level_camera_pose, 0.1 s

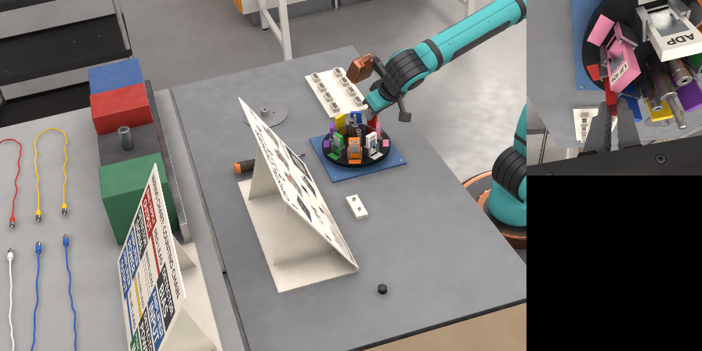R 169 1085 1588, -33 83 44, -80 0 -60, 9. Camera 2041, -7 62 78, 99 12 0
R542771647467583544420500440009

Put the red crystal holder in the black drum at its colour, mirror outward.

R542772647467583544420500440000
